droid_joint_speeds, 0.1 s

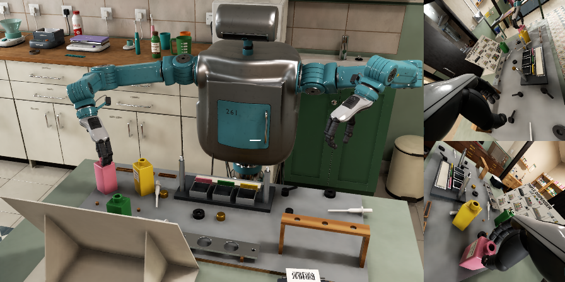R joints 80 75 -60 94 103 -68 -29, 519 -386 134, 0 0 -100, 71 70 0, 36, tips 15 21 124, 24 72 125, 7 72 125. L joints 149 76 -117 107 116 -70 -15, 465 329 254, 0 0 -100, -70 71 0, 34, tips 15 -22 124, 23 -71 125, 6 -71 125. Torso joints 243. Base. Camera 1622 247 834, -86 -21 -46, -24 97 0

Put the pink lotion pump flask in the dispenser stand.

[0.00, 0.00, 0.00, 0.00, 0.00, 0.00, 0.00, 0.84, 0.000, 0.015, 0.000, 0.000, -0.025, 0.001, 0.000, -0.017, 0.001, 0.00, 0.00, 0.00, 0.00, 0.00, 0.00, 0.00, 0.65, 0.000, 0.000, 0.000, 0.000, 0.000, 0.000, 0.000, 0.000, 0.000, 0.000, 0.000, 0.000, 0.00]
